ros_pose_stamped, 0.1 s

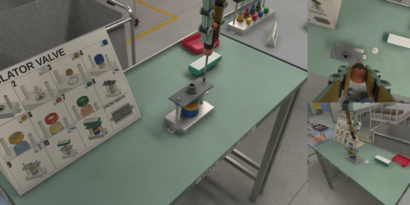R 835 378 287, 1 0 -100, 11 -99 0, 31. Camera 379 1066 736, 53 -54 -66, -71 -70 0
pose: {position: {x: 0.8354, y: 0.3777, z: 0.2874}, orientation: {x: -0.998, y: -0.055, z: -0.003, w: 0.001}}
gripper: {position: 0.0307}

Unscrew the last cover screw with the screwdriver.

pose: {position: {x: 0.8353, y: 0.3778, z: 0.2844}, orientation: {x: -0.970, y: -0.245, z: 0.001, w: -0.001}}
gripper: {position: 0.0000}
